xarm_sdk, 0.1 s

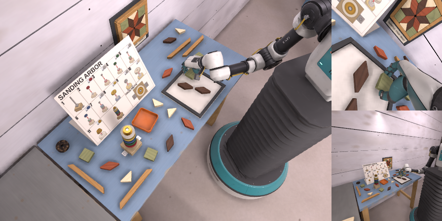R 362 -397 35, -12 -7 -99, 50 -87 0, 46, tips 15 17 124, 23 78 125, 7 78 125, -10 41 59, -22 41 53. Base. Camera 810 260 1051, -21 -43 -88, -92 38 3
arm.set_servo_cartesian([362.1, -397.1, 34.6, 180.0, 8.0, 29.8])
arm.set_gripper_position(407)
arm.move_thumb(14.8, 16.7, 124.2)
arm.move_index(23.3, 77.6, 125.4)
arm.move_middle(7.0, 77.6, 125.0)
arm.move_ring(-9.6, 41.2, 59.4)
arm.move_little(-21.6, 41.0, 53.4)
base.move(0.0, 0.0, 0.0)

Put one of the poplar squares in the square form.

arm.set_servo_cartesian([362.0, -396.6, 30.2, 179.9, 8.0, 29.8])
arm.set_gripper_position(274)
arm.move_thumb(15.0, 22.1, 123.5)
arm.move_index(23.6, 75.0, 124.5)
arm.move_middle(6.7, 75.0, 124.2)
arm.move_ring(-9.7, 41.3, 59.3)
arm.move_little(-21.3, 40.6, 53.8)
base.move(-0.1, -0.1, 0.0)
